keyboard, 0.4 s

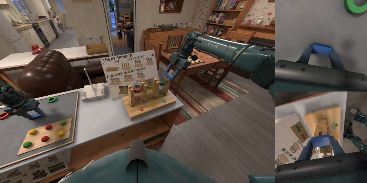R 201 308 491, -30 96 1, 38 13 -91, 50. L -615 489 313, 1 100 3, 92 -2 38, 50. Base. Camera 1350, 0 67 74, 100 0 0

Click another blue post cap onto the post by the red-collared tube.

R> a8 f2 w1 l2 x10 L> x10
